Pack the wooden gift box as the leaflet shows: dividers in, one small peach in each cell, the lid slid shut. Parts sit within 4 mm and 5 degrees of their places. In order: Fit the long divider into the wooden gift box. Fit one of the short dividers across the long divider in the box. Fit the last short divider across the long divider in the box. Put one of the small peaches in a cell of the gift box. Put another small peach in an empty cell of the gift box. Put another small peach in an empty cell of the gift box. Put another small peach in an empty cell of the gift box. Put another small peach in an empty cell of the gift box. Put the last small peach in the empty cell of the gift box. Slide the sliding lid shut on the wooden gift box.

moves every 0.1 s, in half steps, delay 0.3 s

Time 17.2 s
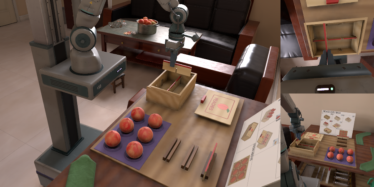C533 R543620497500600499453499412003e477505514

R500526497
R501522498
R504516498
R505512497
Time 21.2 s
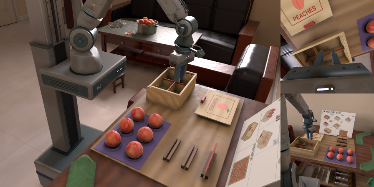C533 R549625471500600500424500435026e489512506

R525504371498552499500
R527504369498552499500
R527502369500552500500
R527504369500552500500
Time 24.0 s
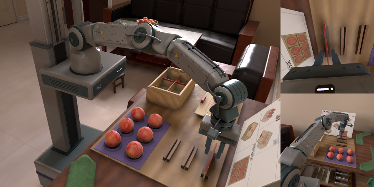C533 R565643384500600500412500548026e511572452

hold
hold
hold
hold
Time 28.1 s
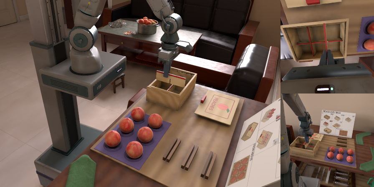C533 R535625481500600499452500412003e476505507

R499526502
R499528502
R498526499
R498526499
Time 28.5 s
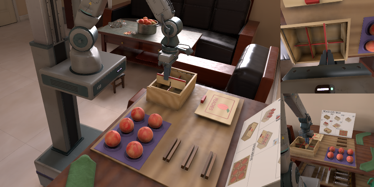C533 R535629481500600499452500412003e479506507

R500528500
R500532500
R500536500
R500532500
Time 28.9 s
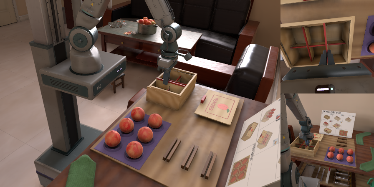C533 R535635481500600499452500412003e483508506

R500526500
R498514499
R498506499
hold
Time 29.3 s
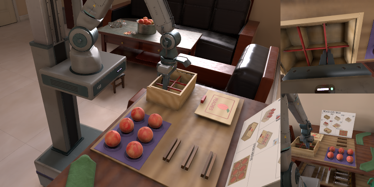C533 R535642481500600500452500412003e488511505

hold
R500500500500500500500
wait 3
R500500500500500500515
hold
hold
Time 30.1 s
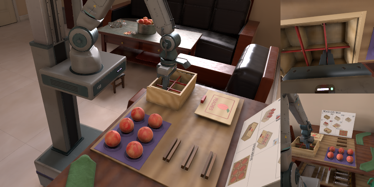C533 R535643481500600500452500412003e489512504

hold
R500496500
R500482500
R500462500499500502506
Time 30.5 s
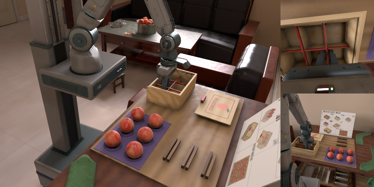C533 R535643481500600500452500412018e489512504

R497438495499502502500
R491424485498506499514
R470438458495522496500
R449466427493536496511
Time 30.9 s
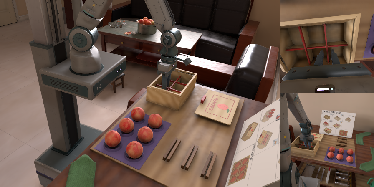C533 R535637481500600499452499412024e487511505

R437492407491546495500
R432506400489550494511
R432510400488550493500
R433512402488548493510
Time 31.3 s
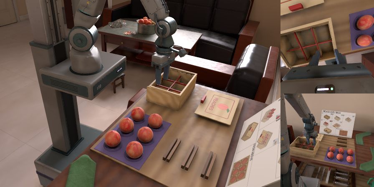C533 R528626470502600495437498423049e475505506

R436512404491546492500
R438510411492544491504
R452508430494534492500
R467506452494522495500
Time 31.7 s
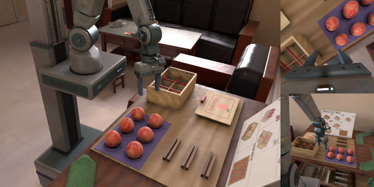C533 R513629449504599487413497451070e472504501

R486504476497512497500
R495500493
hold
hold
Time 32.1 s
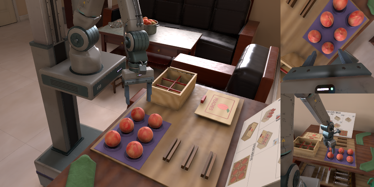C533 R504630436506598482404500471074e472505496

R502516501
R503532500499500502494
R503542500
R502546501500500500492
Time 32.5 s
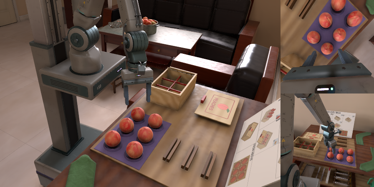C533 R504630435506598482404500472074e472505495

R500542500
R500534500
R500518500
hold
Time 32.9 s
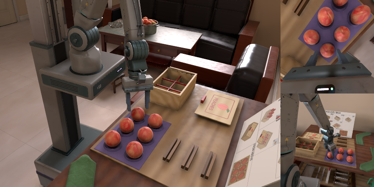C533 R504639436505598481404500472061e478508491

R500500500
R500500500500500500489
hold
hold
hold
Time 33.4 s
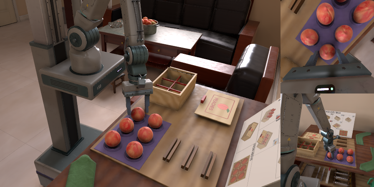C533 R504643435505598481404500472061e480510488

hold
hold
R500482500
R500460500
R502430501
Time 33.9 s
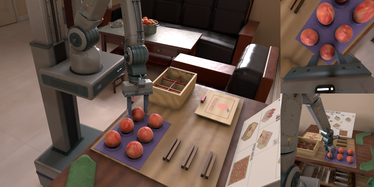C533 R504643435505598481404500472053e480510488

R506412505
R527408524
R551420545
R575454564
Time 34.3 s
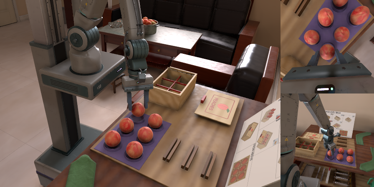C533 R504635435505598481404500472053e476507493

R589486575
R593504582
R591506582
R586504575
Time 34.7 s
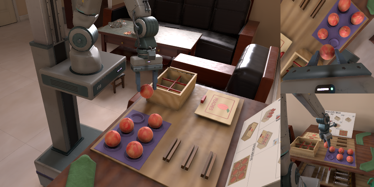C533 R514619444505598481404500472053e467502504

R578504566e541516536
R559502551
R539502534
R520500516
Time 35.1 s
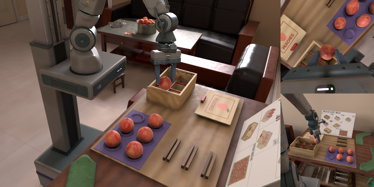C533 R533620461505598481404499472053e476505511

hold
hold
hold
hold
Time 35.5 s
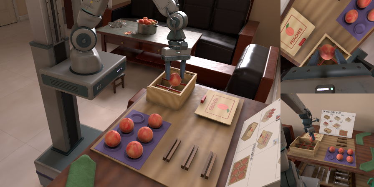C533 R543620469505598481404500472053e481507515

hold
R498500499
hold
hold
hold
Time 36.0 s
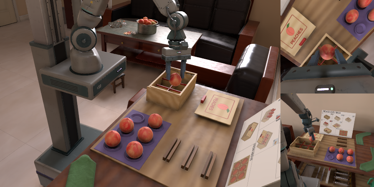C533 R543620469505598481404500472053e481507515

R500518497
R499538494501498498500
R501550493
R502552491500500500500
R502548491
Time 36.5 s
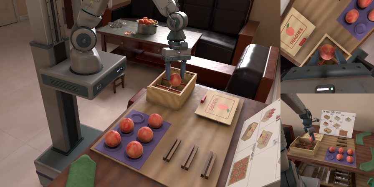C533 R543622468506598481404500472053e482508515

R502544494
R499534494
R500526497
R500520497
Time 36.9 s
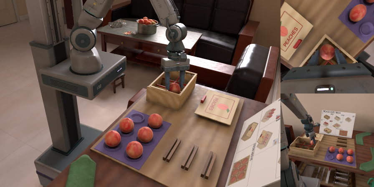C533 R543633467506598482404500471053e489512513

R500516497500500500503
hold
hold
R500500500
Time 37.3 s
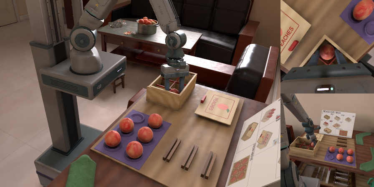C533 R543639466506598482404500471053e494515512

hold
hold
hold
hold
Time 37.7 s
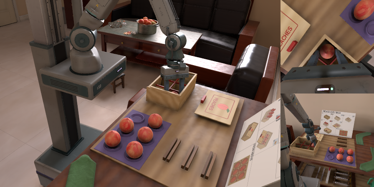C533 R543640466506598482404500471056e494515511

R500484503
R499466504
R497442510
R492428506500500500503
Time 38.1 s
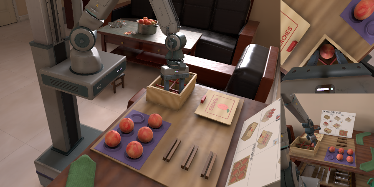C533 R543640466506598482404500471056e495515511

R481434485
R468454453500500500508
R457486420
R450510403500500500513
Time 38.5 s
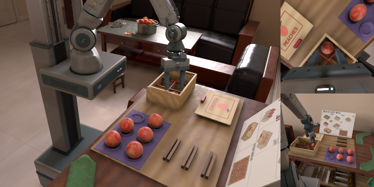C533 R543629467506598482404500471056e487510514

R448522393
R448522393500500500505
R452520401
R456518412
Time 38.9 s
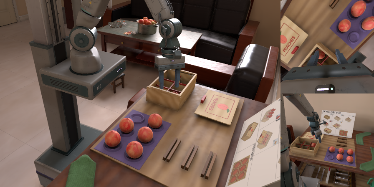C533 R534624453506598482404501471067e482508507

R466514434
R477510455
R489504478
hold
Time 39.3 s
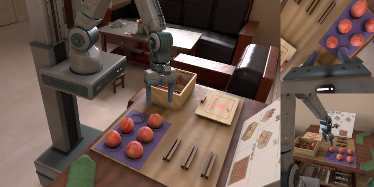C533 R523629432506598482404501471072e483510494

hold
hold
hold
hold
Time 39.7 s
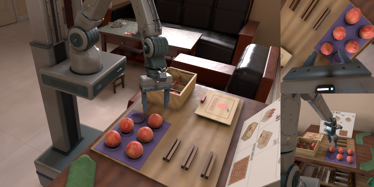C533 R520630426506598482404501471072e483511490

R502500501
hold
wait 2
R500516500
R502532501499502502496
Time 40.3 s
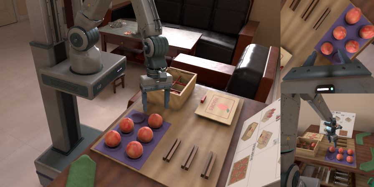C533 R521630426506598482404500471072e483511490

R503544500
R503546500500500500493
R500542500
R500532500
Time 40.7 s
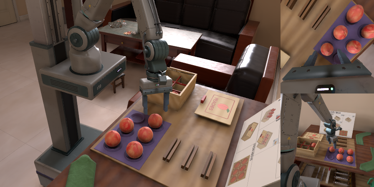C533 R521635426505598481404500472068e485512489

R500518500
hold
hold
R502498501500500500489
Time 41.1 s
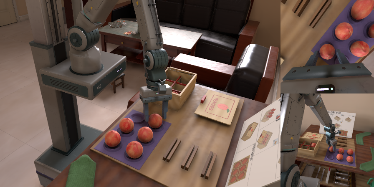C533 R521643426505598482404500472061e490516485

hold
hold
hold
hold
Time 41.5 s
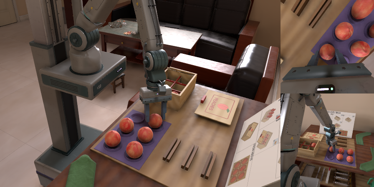C533 R521643426505598482404500472053e490517485

hold
R500482500
R500460500
R500430500
R505408507
R516406534
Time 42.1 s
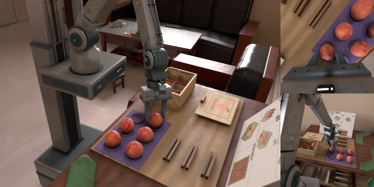C533 R521641426505598482404500472052e489516485

R532422565
R546456592
R553486606
R557502611
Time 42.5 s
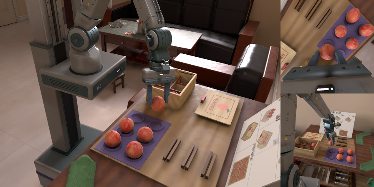C533 R523623431506598481404500472052e481509494

R557504611
R555504612
R555504612
R553504606e516510550
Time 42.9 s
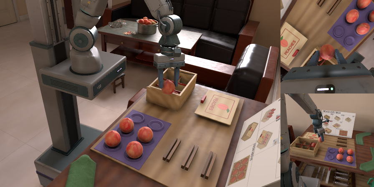C533 R535619453505598481404500472052e478506506

R548504593e517510545
R535502570e512508533
R523500547
R512500523
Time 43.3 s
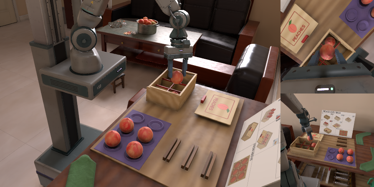C533 R547620476505598481404500472052e481507516

hold
hold
hold
hold
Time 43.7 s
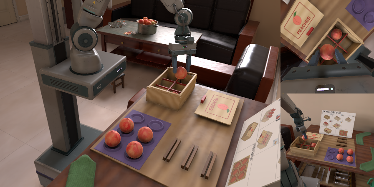C533 R551621485505598481404500472052e483509521

R499516494500498500500
R500536490
R500550490
R501552493
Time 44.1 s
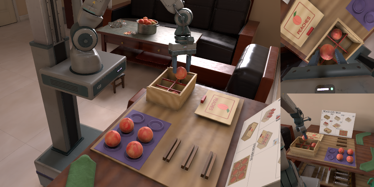C533 R551621484506598481404500472052e483509521

R501548493
R502542491
R502534494
R501526496
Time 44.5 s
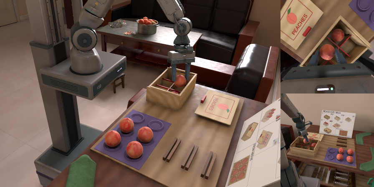C533 R552631482506598481404500471052e489512521

R501520498
R500516500500500500503
R498510499
hold
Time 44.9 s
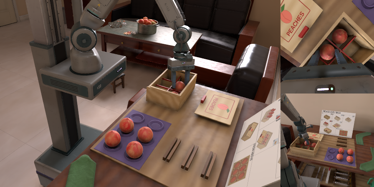C533 R552638481506598481404500471052e495516520

hold
hold
hold
hold
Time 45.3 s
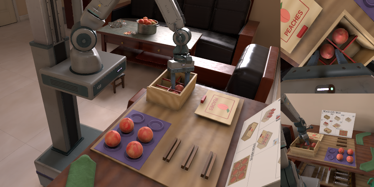C533 R552640481506598481404500471055e496517520

R500480503
R498458506
R497430510
R489418507502500501503
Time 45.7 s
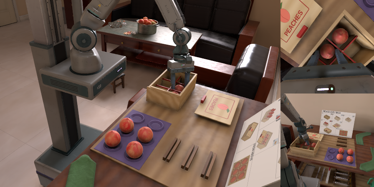C533 R552640481506598481404500471055e496517520

R463434475506500502500
R435466437512500505503
R420494409515500504500
R415508402516500505503
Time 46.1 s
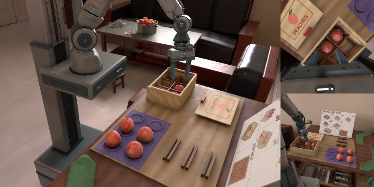C533 R550625482505598482404500471058e487511520

R413514401516500505500
R413514398516500505503
R413514398515500504500
R413514398515500504503
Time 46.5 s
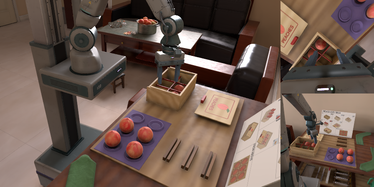C533 R533624464502600493404500471064e479506509

R415514399516500505500
R415514399516500505503
R416514403513500506500
R423512411512500505500e512530432
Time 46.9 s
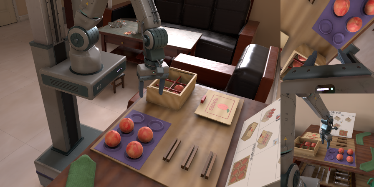C533 R514627442499600505404500471070e478508495

R442508432510500503500
R463506454507500504500
R481502476
hold
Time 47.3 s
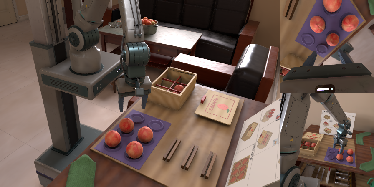C533 R497630423496599515404500471073e480513479

hold
hold
R500516500
R502532501500500500495
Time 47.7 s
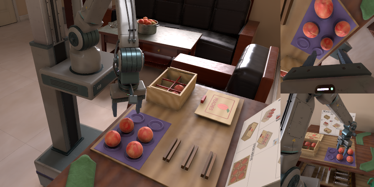C533 R493630418494598518404500471073e481516474

R502542501
R500544500500502500493
R500542500
R500534500498500499500
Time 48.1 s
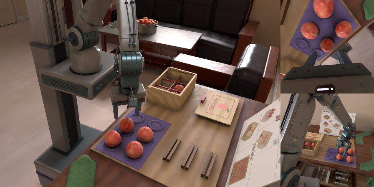C533 R493635418494598518404500471068e482517472

R499520502
hold
hold
R503498500500500500489
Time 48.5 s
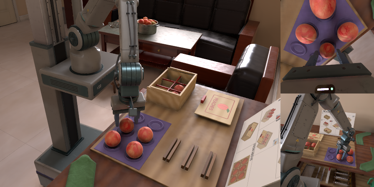C533 R493643418495598517404500471061e484521468

hold
R500500500
hold
hold
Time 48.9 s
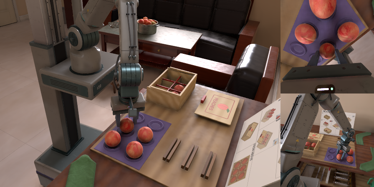C533 R493643418495598517404500471052e485521468

hold
R500480500
R500456500
R502422501
R507402511
R525406542
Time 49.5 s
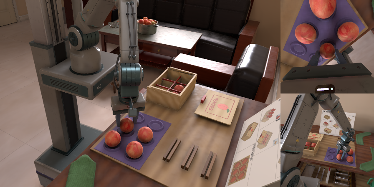C533 R493642418495598517404500471052e484520469

R543428574
R558462599
R565488610
R567502614
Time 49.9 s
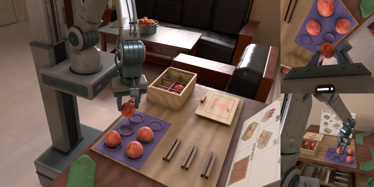C533 R496624422495598517404500472052e478512479

R568504613
R568502615
R568502615
R568502613
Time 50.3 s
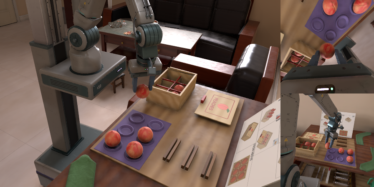C533 R509619444495598517404500472052e474506492

R568502613
R568502613502500501500
R567502611e524508540
R563502606e524510540
